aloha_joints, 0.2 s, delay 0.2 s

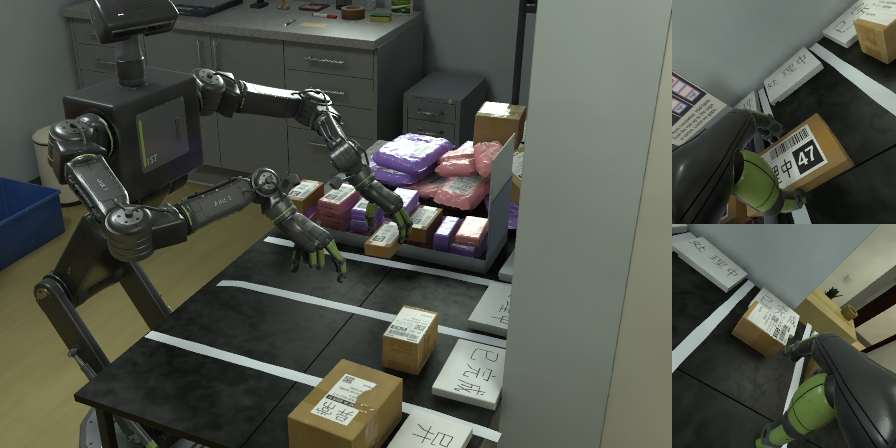R joints 73 27 -79 99 38 -78 67, 556 -48 183, 7 1 -100, 99 10 7, 96, tips 15 -10 123, 23 103 125, 7 104 125, -10 40 66, -21 39 60. L joints 59 57 -73 103 36 -61 62, 549 282 118, 7 1 -100, -99 -10 -7, 62, tips 15 -9 124, 24 -86 125, 6 -86 125, -11 -42 56, -22 -42 51. Torso joints 412. Base. Camera 1407 -1339 1073, -47 76 -45, 85 52 -2
[1.037, 0.990, -1.276, 1.799, 0.631, -1.069, 1.074, 0.64, 0.015, -0.009, 0.124, 0.024, -0.086, 0.125, 0.006, -0.086, 0.125, -0.011, -0.042, 0.056, -0.022, -0.042, 0.051, 1.275, 0.467, -1.382, 1.730, 0.664, -1.354, 1.172, 1.00, 0.015, -0.010, 0.123, 0.023, 0.103, 0.125, 0.007, 0.104, 0.125, -0.010, 0.040, 0.066, -0.021, 0.039, 0.060, 0.412, 0.000, 0.000, 0.000]

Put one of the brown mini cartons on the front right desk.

[0.935, 0.831, -1.319, 1.736, 0.439, -1.078, 1.211, 0.49, 0.017, -0.043, 0.118, 0.023, -0.068, 0.123, 0.006, -0.068, 0.122, -0.011, -0.043, 0.056, -0.022, -0.042, 0.051, 1.275, 0.467, -1.382, 1.731, 0.663, -1.355, 1.173, 1.00, 0.015, -0.011, 0.123, 0.023, 0.104, 0.125, 0.006, 0.105, 0.125, -0.010, 0.040, 0.066, -0.021, 0.039, 0.060, 0.412, 0.000, 0.000, 0.000]
